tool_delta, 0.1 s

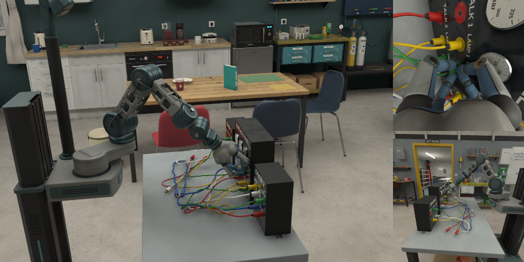R 169 712 1454, 67 74 9, 61 -48 -63, 11, tips 0 -20 155, 7 0 149, 0 10 150, -20 0 156. Base. Camera 862, -1 35 94, 100 3 0

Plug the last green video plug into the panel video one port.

R503505504504497499489t500526483i475500479m500472477r541500468 B500500500
